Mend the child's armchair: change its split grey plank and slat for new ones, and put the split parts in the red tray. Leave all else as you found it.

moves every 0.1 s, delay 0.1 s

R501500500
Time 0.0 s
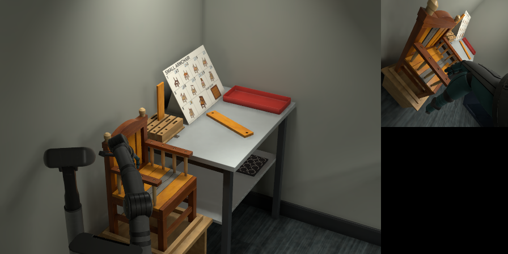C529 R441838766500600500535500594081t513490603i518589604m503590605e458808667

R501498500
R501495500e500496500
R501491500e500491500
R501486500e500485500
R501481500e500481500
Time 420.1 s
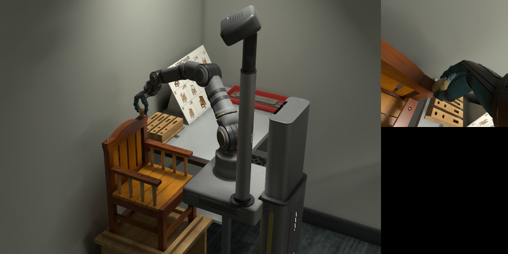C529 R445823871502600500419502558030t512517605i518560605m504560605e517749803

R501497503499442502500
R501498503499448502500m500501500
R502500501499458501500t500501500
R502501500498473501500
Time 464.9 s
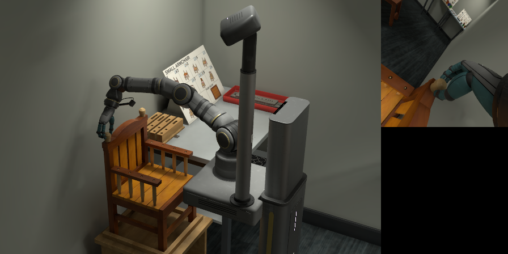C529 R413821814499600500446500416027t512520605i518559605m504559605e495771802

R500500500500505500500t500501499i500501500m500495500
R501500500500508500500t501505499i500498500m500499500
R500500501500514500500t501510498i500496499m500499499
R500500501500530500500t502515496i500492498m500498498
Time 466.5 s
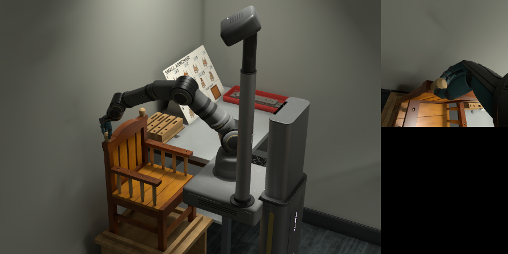C529 R414822814499600499455501589023t513522605i518558606m503556605e495746760

R499499501501560499500
R499499500501545499500
hold
R500499500501508499500
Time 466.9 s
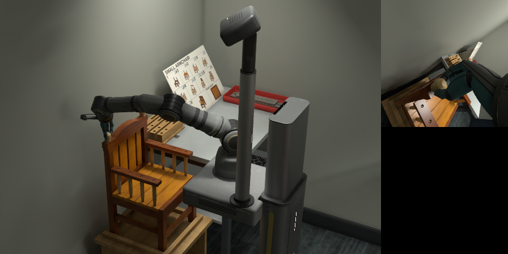C529 R413822814499600500518500598023t512521605i518557605m503556605e484761756

hold
hold
R500499501500498500500t502512497i499494498m500498499
R500499501500492500500t501505499i500497499m500499499
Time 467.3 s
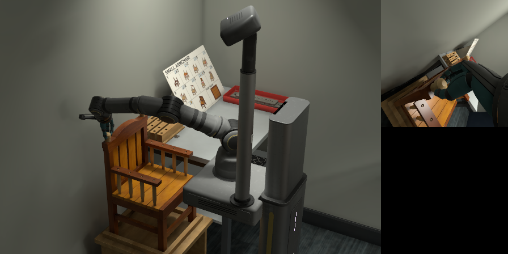C529 R414822813500600501522500598023t512521605i518557605m503556605e483763757

R500499501500474500500t500499500i500501500m500501500
R500499501500455500500t500499500
R501499501500441500500t500499500i500502500m500502500
R502500500500437499500t500499500i500503500m500503500
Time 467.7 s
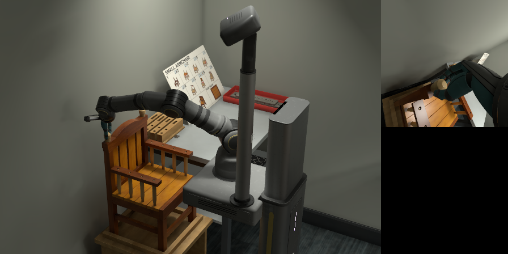C529 R413822814499600500487500599027t512519605i518558605m503557605e487757755

R501501500500437499500t500498500i500503500m500503500
R500501500500438500500
R500500500500440500500m500502500
R500498501500442501500t500500499m500501500
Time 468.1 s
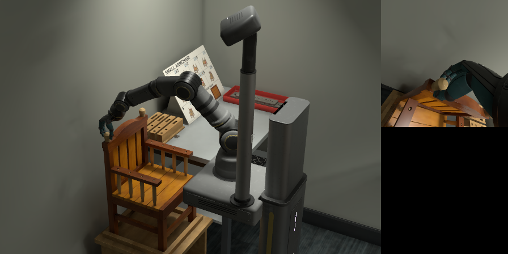C529 R414823813501600500422501562031t512517605i518561605m503560605e498743765

R500497501499441500500t500501500i500499500
R499497501499439501500
R499496501498436501500
R499496501498435501500
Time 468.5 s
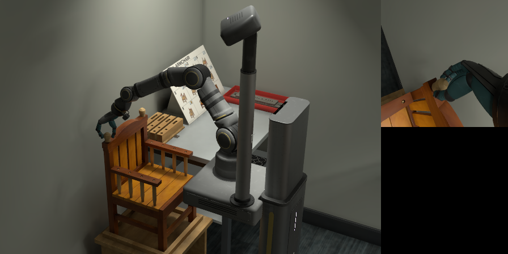C529 R414822813501600502400501495031t512518605i518561605m503561605e507745789

R500497502498438501500
R500499502498443500500
R501500502498450500500
R501501501499467499500
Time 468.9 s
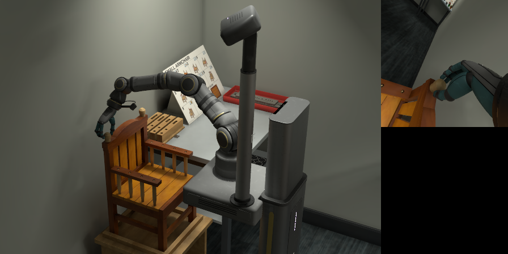C529 R413821814499600502430501429031t512518605i518560605m503561605e503761803

hold
R502500500
hold
hold
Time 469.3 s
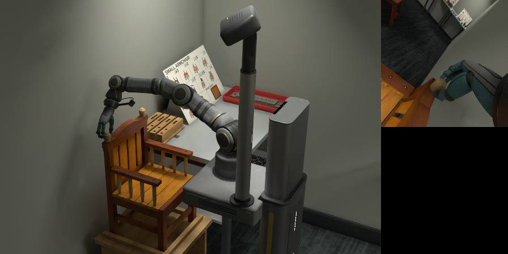C529 R413822814500600501446501416030t513518605i518560605m503561605e495772802

Rt500505500i500496500m500497500
R501500500500502500500t500507500i500495500m500495500
R501500500500504500500i500494500m500495500
R501500500500505501500t500501499i499500500m500495500
R500500501500508500500t501505499i500497500m500499500
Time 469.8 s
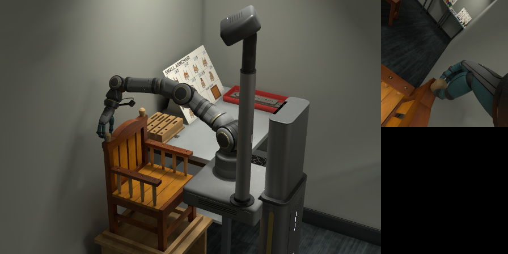C529 R413822814500600501444501417025t512520605i518558606m503557605e496771803

R500500501499514500500t502510498i499494499m501498499
R500500500499530500500t502514497i500491498m501497499
R500500500500546501500t502515496i499490497m500496498
R501500500500557500500
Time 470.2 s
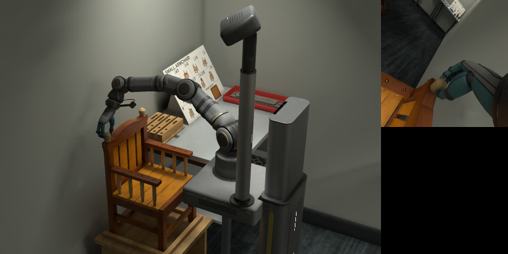C529 R413822814500600500431500428024t512521605i518557606m504556605e500765804

R501500500500561500500
R501501500500561500500
R501501500500561500500
R500501500500560501500
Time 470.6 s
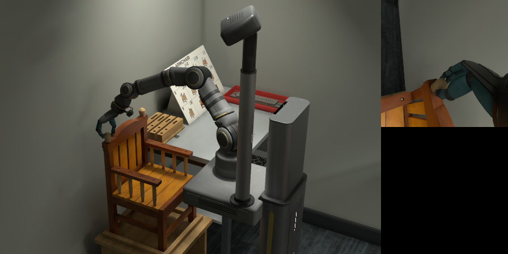C529 R414822814501600500400501491023t511522605i518558606m503556605e508747794

R500500500500558501500
R500500501501558500500
R500500501501560499500
R499499501502561499500e465529442
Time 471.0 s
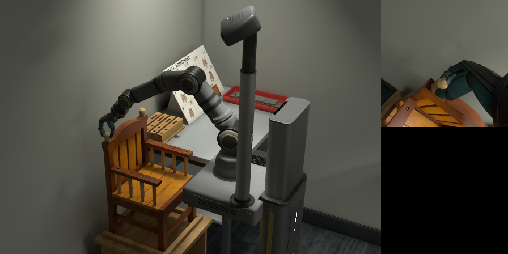C529 R414822814499600498419501559023t512522604i518558606m503557605e501742771

R499498501502562500500
R499498501502562500500
R500499501501561499500
R500499500501545499500
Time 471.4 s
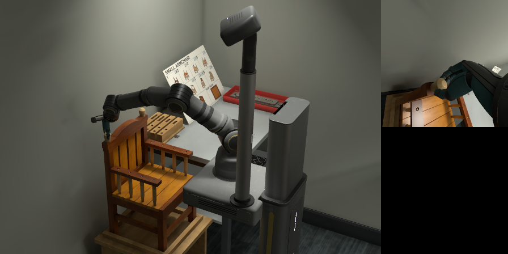C529 R414822814499600499482501598023t512521605i518557606m503556605e489753755

R500499500501524499500
hold
hold
hold
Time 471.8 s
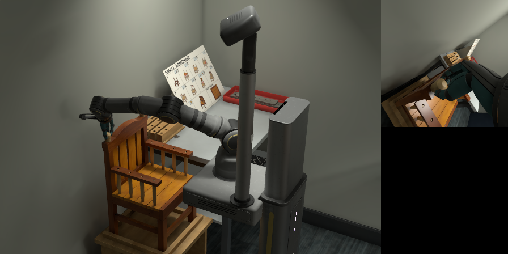C529 R413822814499600500521500598023t511521605i518557605m503556605e483763757

R501499500500498499500t503509499i500495499m500499500
R501499500500493499500t500501500i500499500
R500499501500475500500t500499500i500501500m500501500
R500499501500455500500t499499500i500501500m500502500
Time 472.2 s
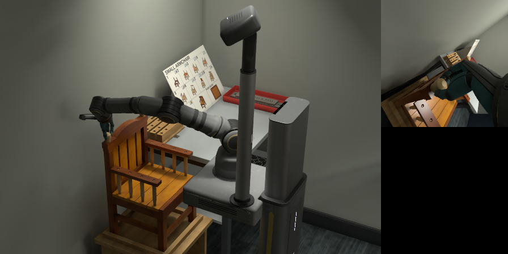C529 R414822814500600500519500598024t512520605i518557606m503556605e483763756

R501500500500441500500t499498500i500502500m500503500
R502500500500437500500t499498500i500503500m500503500
R501501500500437500500
R501500500500438500500
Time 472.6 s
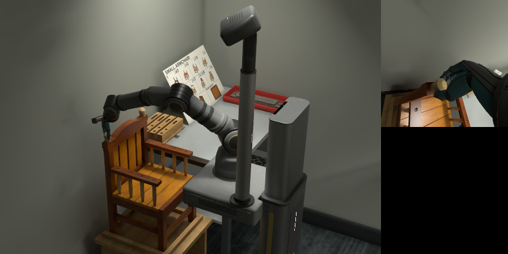C529 R414822814500600500459500591029t511518605i518559606m503559605e492749757

R500500500500440500500t501500500
R500498501500442500500
R499497501500441501500
R499496501499439501500
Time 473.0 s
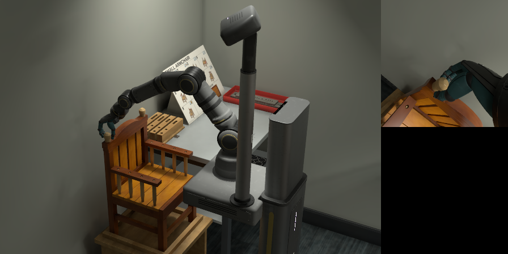C529 R414823813501600501408501540031t511517605i518561606m503560605e503742776

R499496501498437501500
R499496502498436501500
R500498502498438501500t501501499m501501500
R500498502498442501500
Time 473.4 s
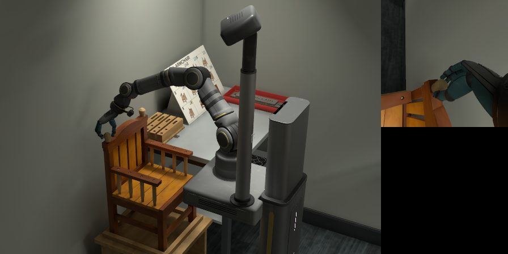C529 R413822813501600502406501466031t511517605i518561606m503560605e507751798

R501500502498450500500
R501501501499467499500
hold
R502500500
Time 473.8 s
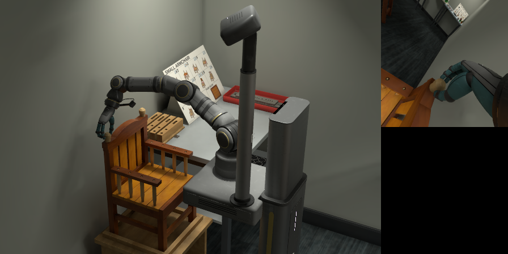C529 R413822814499600501443500418031t512518604i518561606m504561605e496770803

hold
hold
R500499501500501500500t500502500i500495499m500497500
R500499501500502500500t500504500i500493499m500495500
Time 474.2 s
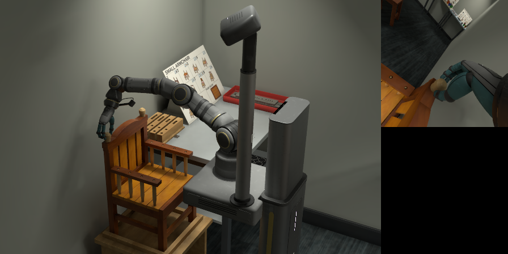C529 R413822814500600501446501416031t512518604i518561606m504561605e495772802

R501500501500504500500i500494500
R501500500500505500500t500499500i500501500m500495500
R501500500500508500500t500499500i500499500m499500500
R500500501499514500500t501504500i500496499m500499500
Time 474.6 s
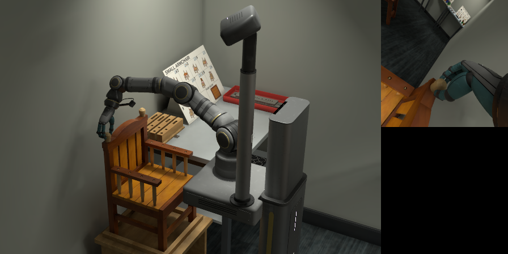C529 R413822814500600501442501418026t512519604i518558606m504556606e496770803

R500499501500530501500t501510498i500493498m500498499
R500499500500546501500t501507499i500495499
R501499500500557501500t501507499i499495499
R501500500500561500500t501508498
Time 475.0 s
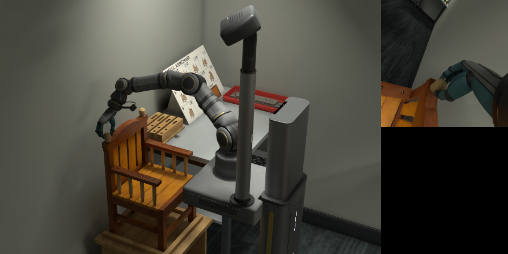C529 R413822814500600501415500447024t512520604i519557605m503556605e503759803

R501500500500561500500t502509498i499494498m500498499
R501501500500561500500t502510498i499492498m500497499
R501500500500560501500
R501500500500558501500
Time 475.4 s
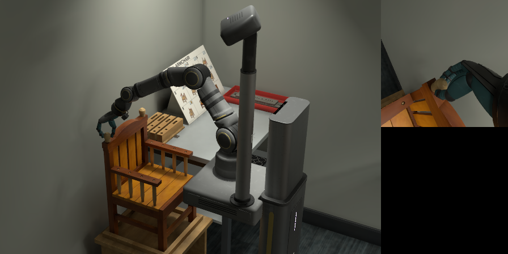C529 R413822814501600500402501519023t511521604i518557605m503556605e507744788

R501500500500558500500
R500499501501559500500
R500498501502561499500
R499498501502562499500
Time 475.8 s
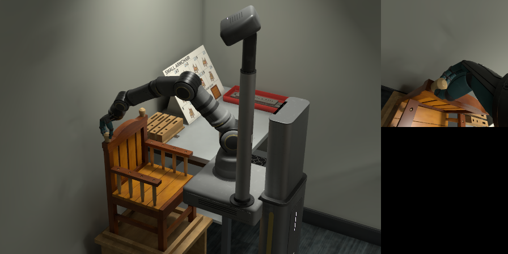C529 R414822814499600498438501579023t513521604i518558605m503556605e498743765

R500498500502562499500
R500498500501561500500
R500499499501545500500
R500499500501524500500
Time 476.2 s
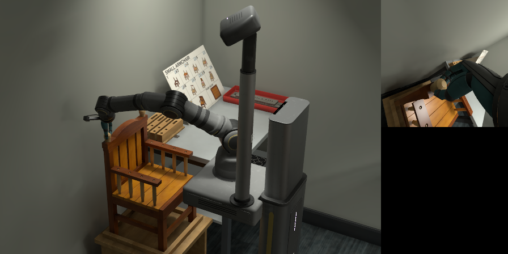C529 R413822814499600500509500600023t512520604i518557605m503555605e486757755

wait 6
R500498500
hold
Rt503511497
hold
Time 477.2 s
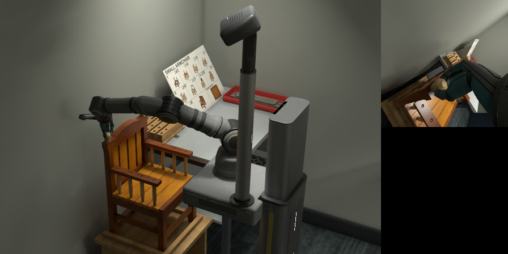C529 R413822814499600501521500598023t512521604i518557605m503556605e483763757

hold
R500498501500499500500t502506499i500495499m500499500
R500498501500493500500t500501500i500499500
R500498501500475500500t500499500i500501500m500501500
R501498501500455500500t500499500i500502500m500502500
R501499500500442500500t500498500i500503500m500502500
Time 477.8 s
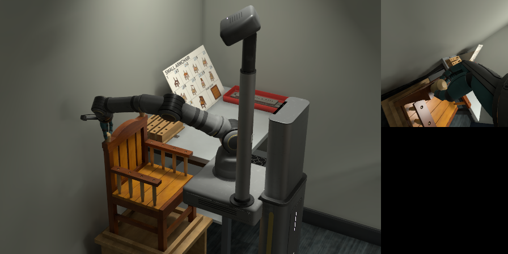C529 R413822814499600501504499600026t511519604i518558606m503557605e484761756

R502500500500437499500m500502500
R501502501500437499500
R501501501500438500500i500501500m500502500
R501500501499440500500t501500500
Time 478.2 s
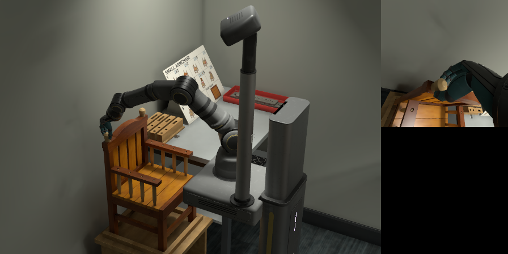C529 R413822814501600500434500576030t511517604i518560606m503559605e495746760

R501498501500442501500
R500497501499442500500t501501500
R500497501499439501500
R499496502498437501500
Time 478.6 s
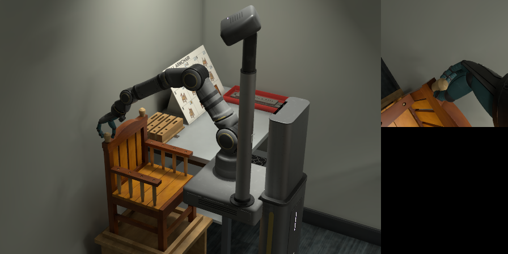C529 R414822813502600502401501514030t512518604i518561606m503560605e505742783

R500497502498436501500
R500498502498438501500
R500499502498442500500
R501500502498450500500
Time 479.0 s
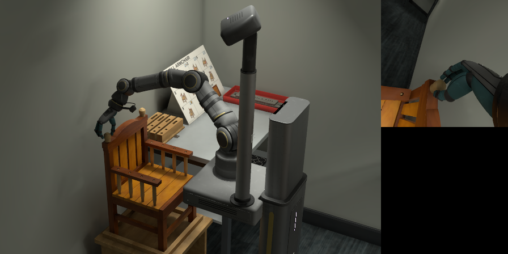C529 R413821813500600502419501441031t513518604i518561606m503560605e505756801

R502501501499468499500
R502502501499485499500
R502501501
hold
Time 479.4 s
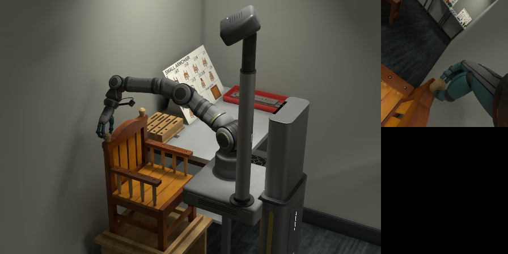C529 R413821814499600501446500416030t513518604i518561606m503560605e495771802

R501500500500500500500
hold
hold
hold
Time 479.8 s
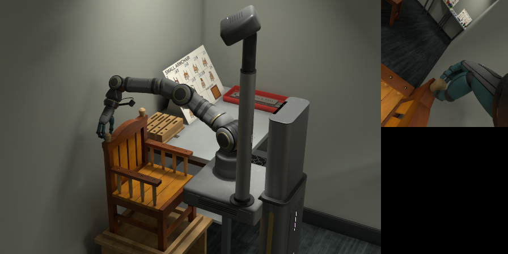C529 R413822814500600501446500416030t513518604i518561606m503560605e495772802

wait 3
R501500500
hold
Rm501500500
hold
hold
R500500500500501500500t500503500i500495500m500496500
R500500501500502500500t500505500i500494500m500495500
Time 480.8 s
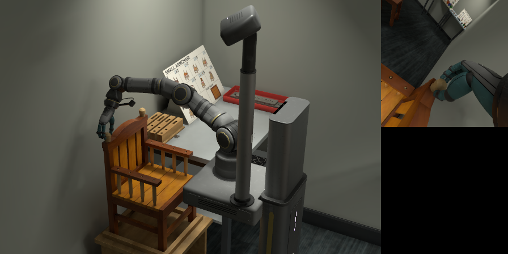C529 R413822814500600501446500416030t513518604i518561606m504560605e495771802

R500500501500504500500i500494500m500495500
R501500501500505500500t500499500i500499500m500494500
R501500500500508500500t500504499i500495499m500499499
R501500501500514500500t501509498i499493498m500498499
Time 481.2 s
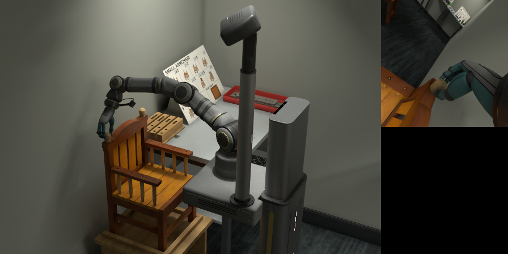C529 R413822814500600501442500419026t513519605i518558606m504556606e496770803

R500500501500530500500t501514497i499490497m500497498
R500500501500546500500
R501500500500557501500
R501500501500561501500
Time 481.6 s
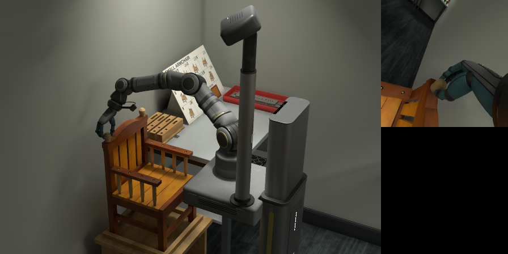C529 R413822813500600501415501447024t512520604i518556605m504556605e503760803

R501501501500562501500t503512497i500492498
R501501501500561500500
R501501501500559500500
R501501500500558500500
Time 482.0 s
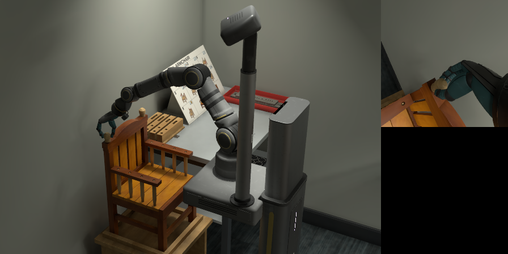C529 R414822814500600500402500519023t512521604i518557606m503557605e507744788

R500500500500558500500
R500500500501560500500
R500499501502561500500i499489497m500495498
R500499501502562499500
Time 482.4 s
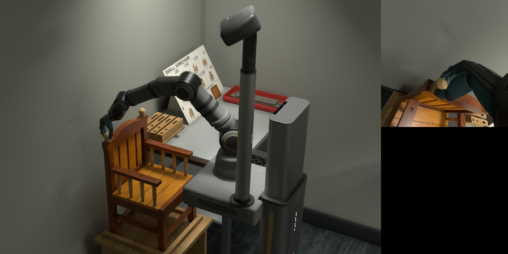C529 R414822814499600498439501579023t513521604i519557606m503556605e498744765

R499499501502562499500
R499499500501560499500i498491497m500497499
R500499499501544500500
R501499499501524500500
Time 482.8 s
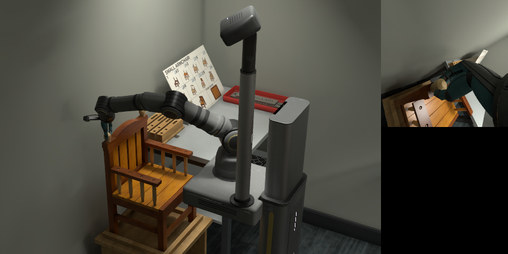C529 R413822814499600500509500600023t512520604i518556605m503555605e486758755

hold
hold
hold
hold
R500499500500498500500t501510498i500492499m501498500
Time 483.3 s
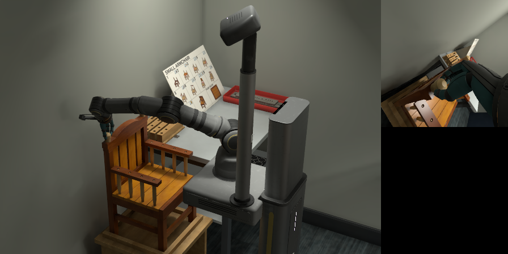C529 R413822814499600501522499598023t513520604i517557605m503555605e483763757

R500499500500493500500t500504500i500497500m500499500
R500499501500477500500t500499500i500500499m500500499
R500499501500459500500i500501500m500501500
R501499500500446499500t500498500i500502500m500502500
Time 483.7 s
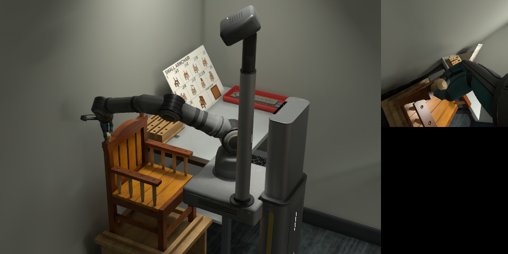C529 R413822814499600501506499600026t513519605i518557605m503556605e484761756

R501500500500442499500i500502500m500502500
R501501500500442500500
R501501501499442500500
R501500501499443500500
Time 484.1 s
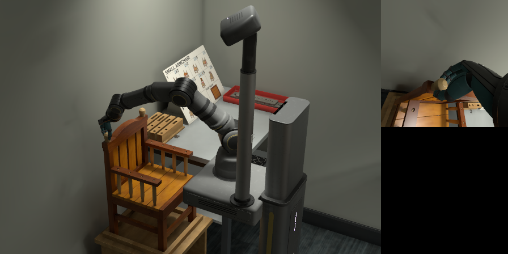C529 R413823813500600500440500580029t513518605i518560605m503558605e494747759

R500498501500444500500
R500498501500444501500
R500497501499442501500
R500497502498441501500
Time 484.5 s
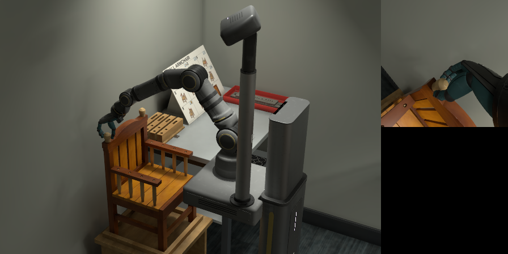C529 R414823813501600502403501523030t513518605i518560605m503559605e504742779

R499496502498441501500
R500497502498442501500
R500499502498444500500i500501500m500501500
R501500502498460500500t500501500
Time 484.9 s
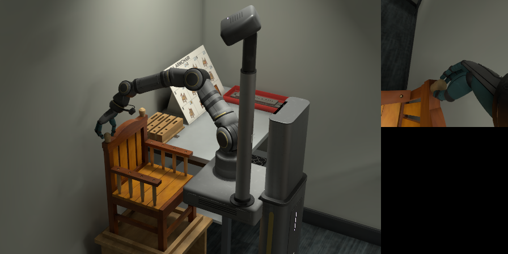C529 R413822813500600502411501454029t513517605i518560605m503559605e507752799

R502501501498479500500
R502500501499494500500m500501500
hold
hold
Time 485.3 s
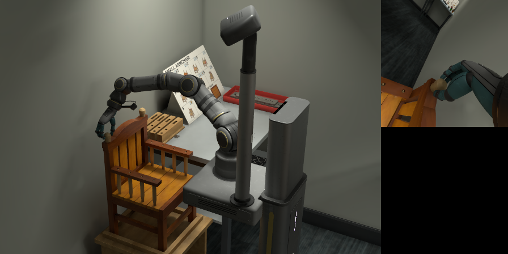C529 R413822814499600501427500431030t513518605i518561605m503560605e502762804

R500500500500501499500t500503500i500498500m501498500
R500500500500502500500t500506500i500495500m501496500
R500500500500504500500
R500500500500506500500t500501500i500495500m500496501
R500500501500509500500t500503499i500499499m500501500
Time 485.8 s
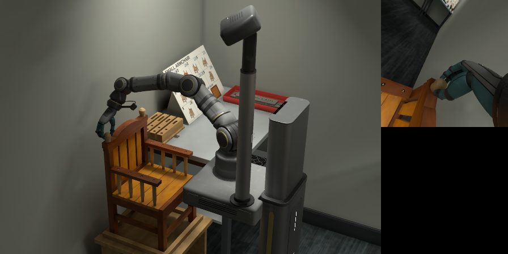C529 R413822814499600501426500433025t513520605i518558606m504557605e502762804

R500500501500514500500t501509498i500496499m500499499
R501500501500529500500t502515496i500493498m500498498
R500500500500545500500t502517496i499490498m500495499
R500500499500557500500t502515496m500496499
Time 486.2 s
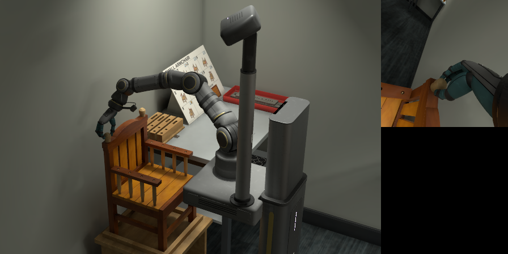C529 R413822814500600501415500447024t512521605i518558605m504557605e505757802

R500501499500561500500
R500501500500560501500t503515496
R501501500500558501500
R501501501500557500500
